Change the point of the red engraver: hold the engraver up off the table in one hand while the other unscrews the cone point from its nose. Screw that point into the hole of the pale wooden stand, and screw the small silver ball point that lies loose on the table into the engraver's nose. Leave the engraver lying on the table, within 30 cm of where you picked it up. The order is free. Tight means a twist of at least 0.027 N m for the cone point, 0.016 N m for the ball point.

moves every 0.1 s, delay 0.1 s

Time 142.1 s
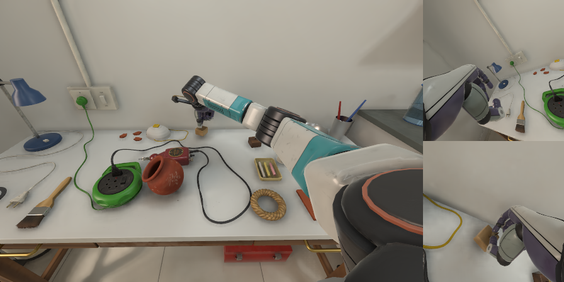C535 R492598417499600491527508596000t515536605i520556604m507532570r492529564l483531557e548556342 L413530297479591537554542427018t518476609i517426612m506460594r491468582l482468571e406479186

Lt498526506i505480501m499447516r498438526l491440524
Lt498515501m500467504r500454507l491443506
Lm500482500r500475497l497467494
Lm500493499r500488497
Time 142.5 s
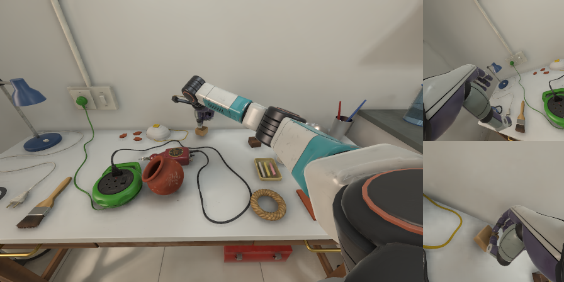C535 R492598417499600491527508596000t515536605i520556604m507532570r492529564l483531557e548556342 L413530297479591537554542427093t517508622i521397619m504402624r488406622l472413605e406479186

R500497499 L500499500500500499500t499497500i500502501m500502500r500497498l501502501
R500491498 L498499502500501497500t499493500i500505502m500508500r500505499l501506503
R500482497 L496500504500502495500t500490500i500508502m500512500r500509500
R500472494 L494501507500503492500t500489500i500509503m500509500l500502501
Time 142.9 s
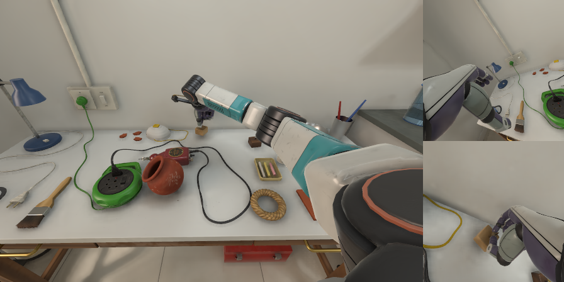C535 R492596416499600491527508596000t515536605i520556604m507532570r492529564l483531557e549555342 L413530297481591537554541427092t515507622i521398620m504400623r488398619l472404601e406480185

R500464492 L492501510500504489500t500495500i500508502m500504500r500505500l500502501
R500461491500499501500 L490501512501506487500t500496500i500502501m500502500r500505500l500502501
R498460490501498501500 L489501513501507485500t500492500m500503500
R494463485502494502500 L489502514500506484500t499500500i500501500m500501500r500501500
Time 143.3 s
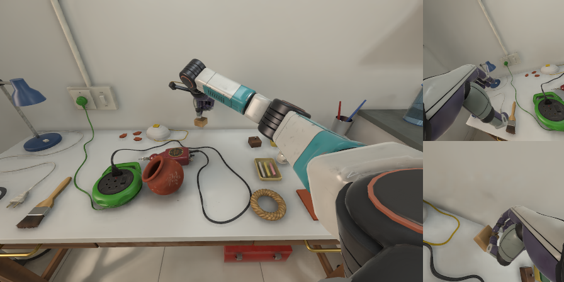C535 R492580413498600492526508596000t515536605i520556604m507532570r492529564l483531557e551550343 L410530303501593538555531422074t515497622i521407622m504408623r488407619l472408603e402485185

R489467481504490504500e514491500 L488502514500506484500t500498500i500503501r500501500
R485478479506487506500e518495498 L488502514501507485500t500491500i500508501m500503500
R482487479506485507500 L488502515501507485500t500501500i500501500m500499500
R482492479506485507500 L488502515501506484500m500499500
